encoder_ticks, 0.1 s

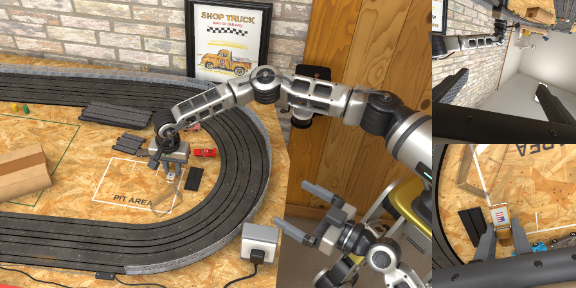R joints 91 60 -109 49 -79 78 -57, 478 -555 38, -4 -2 -100, 71 -71 -1, 24. L joints 57 21 -67 121 -154 30 -142, 383 -153 273, 33 -94 0, 94 33 0, 110. Torso joints 370. Camera 832 222 1083, -37 -56 -74, -83 55 0
3080,2729,804,2605,1150,2937,1396,24,2701,2286,1283,3429,293,2384,430,110,370

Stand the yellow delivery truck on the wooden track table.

3029,2667,811,2497,1166,2913,1351,18,2701,2287,1283,3429,293,2383,429,110,370
